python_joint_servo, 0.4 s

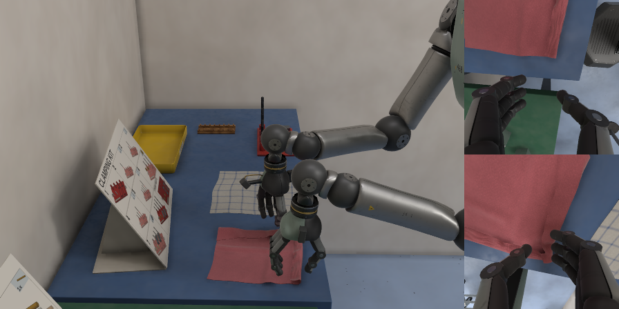R joints 24 -5 -28 77 32 -103 65, 562 -64 919, -1 -1 -100, 37 -93 0, 31, tips 0 -25 145, 23 22 147, 0 23 146, -23 23 147. L joints 8 0 -9 102 4 -104 4, 520 179 940, 10 -1 -99, -99 2 -10, 50, tips 0 34 145, 23 -33 146, 0 -33 147, -23 -33 147. Torso joints 904. Base. Camera 589 1168 1699, 6 -90 -43, -100 -6 -2
right.servo_j([0.420, -0.087, -0.491, 1.345, 0.558, -1.794, 1.129])
right.gripper.move(0.031)
right.move_thumb(0.000, -0.025, 0.145)
right.move_index(0.023, 0.022, 0.147)
right.move_middle(0.000, 0.023, 0.146)
right.move_ring(-0.023, 0.023, 0.147)
left.servo_j([0.137, 0.001, -0.155, 1.786, 0.065, -1.817, 0.074])
left.gripper.move(0.050)
left.move_thumb(0.000, 0.034, 0.145)
left.move_index(0.023, -0.033, 0.146)
left.move_middle(0.000, -0.033, 0.147)
left.move_ring(-0.023, -0.033, 0.147)
torso.move(0.904)
base.move(0.000, 0.000, 0.000)

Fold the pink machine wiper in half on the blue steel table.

right.servo_j([0.494, -0.130, -0.521, 1.218, 0.686, -1.768, 1.339])
right.move_thumb(0.000, -0.026, 0.145)
right.move_index(0.023, 0.023, 0.147)
right.move_middle(0.000, 0.024, 0.146)
left.servo_j([0.138, 0.010, -0.127, 1.800, 0.059, -1.808, 0.050])
